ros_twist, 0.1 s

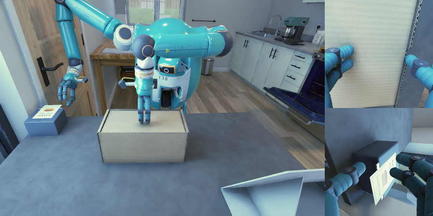R 222 -513 97, 85 -3 -53, 52 -4 85, 40, tips 0 -29 146, 12 33 147, -12 24 147. L 440 -140 161, -10 -1 -100, -99 3 10, 76, tips 0 48 146, 12 -44 147, -12 -47 146. Base. Camera 988 -137 498, -86 10 -50, 9 100 4

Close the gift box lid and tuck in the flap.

right_twist: {linear: {x: -0.012, y: -0.010, z: -0.006}, angular: {x: 0.00, y: 0.00, z: 0.00}}
right_gripper: {position: 0.030}
right_thumb: {thumb_x: 0.000, thumb_y: 0.041, thumb_z: -0.020}
right_index: {index_x: 0.000, index_y: 0.045, index_z: -0.010}
right_middle: {middle_x: 0.000, middle_y: -0.049, middle_z: -0.020}
left_twist: {linear: {x: 0.000, y: 0.000, z: 0.000}, angular: {x: 0.00, y: 0.00, z: 0.00}}
left_gripper: {position: 0.076}
left_thumb: {thumb_x: 0.000, thumb_y: 0.000, thumb_z: 0.000}
left_index: {index_x: 0.000, index_y: 0.000, index_z: 0.000}
left_middle: {middle_x: 0.000, middle_y: 0.000, middle_z: 0.000}
cmd_vel: {linear: {x: 0.000, y: 0.000}, angular: {z: 0.00}}
